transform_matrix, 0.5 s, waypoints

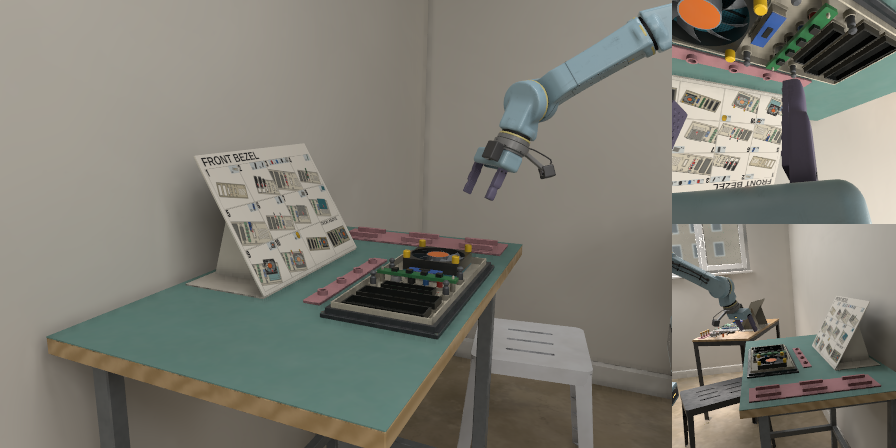R 528 76 187, 30 28 -91, -70 71 -2, 72. Base. Camera 305 1166 352, 45 -87 -21, -89 -46 0
matrix: -0.643 -0.703 0.303 0.528 -0.646 0.711 0.278 0.076 -0.411 -0.017 -0.912 0.187; gripper: 0.072
base: 0.000 0.000 0.000

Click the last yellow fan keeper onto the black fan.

matrix: -0.642 -0.706 0.300 0.523 -0.648 0.708 0.280 0.076 -0.410 -0.015 -0.912 0.189
